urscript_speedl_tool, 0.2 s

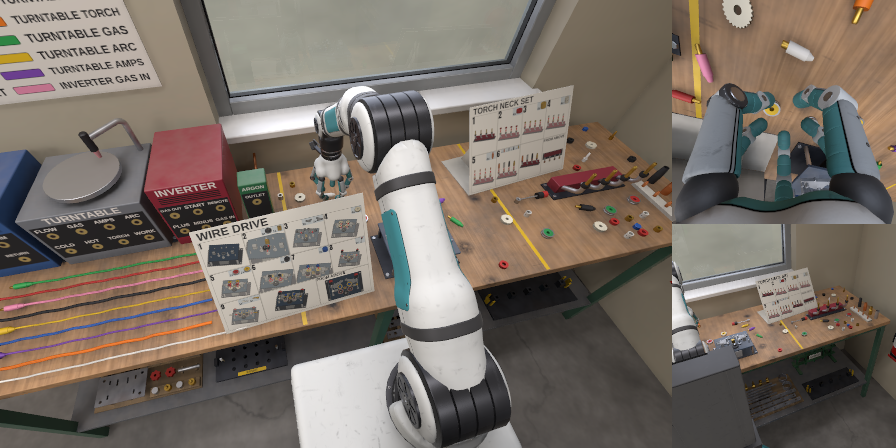R -12 746 700, 1 100 0, 94 -1 -33, 46, tips 0 -31 146, 29 -10 146, 18 25 147, -18 25 146, -29 -9 146. Base. Camera 1701, 0 80 60, 100 0 0

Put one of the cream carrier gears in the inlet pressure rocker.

speedl(in_tool([0.031, -0.224, 0.040, 0.03, 0.02, 0.13]), a=5)
rq_move(180)
set_thumb([0.000, 0.000, 0.000])
set_index([0.000, 0.000, 0.000])
set_middle([0.000, 0.000, 0.000])
set_ring([0.000, 0.000, 0.000])
set_little([0.000, 0.000, 0.000])
set_base([0.000, 0.000, 0.00])
